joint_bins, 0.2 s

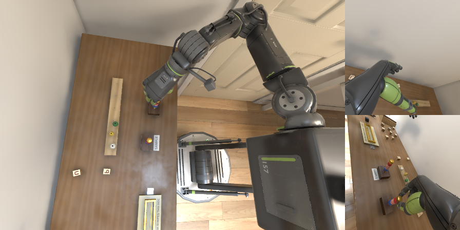R joints 37 79 -29 124 87 -64 -1, 405 -284 107, 1 0 -100, 77 64 0, 4, tips 13 33 125, 17 59 126, 7 45 70, -9 41 62, -22 41 56. L joints 52 25 -14 92 70 -74 68, 591 108 259, -1 -95 -30, -97 -7 24, 96, tips 15 12 123, 21 -106 124, 4 -106 125, -13 -107 122, -28 -104 102. Torso joints 355. Camera 480 -100 662, -22 -22 -95, -98 5 21

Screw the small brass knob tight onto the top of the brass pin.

128 128 128 128 128 128 128 1 130 128 128 128 128 128 128 128 128 128 128 128 128 128 128 128 128 128 128 128 128 128 255 128 128 128 128 128 128 128 128 128 128 128 128 128 128 128 128
